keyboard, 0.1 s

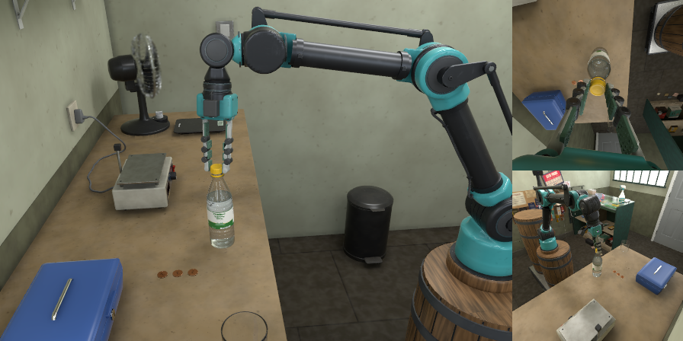R -100 430 914, -5 98 -17, 96 0 -27, 30. Camera 656, -1 44 90, 100 2 0

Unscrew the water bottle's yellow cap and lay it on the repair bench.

> a1 q11 x30
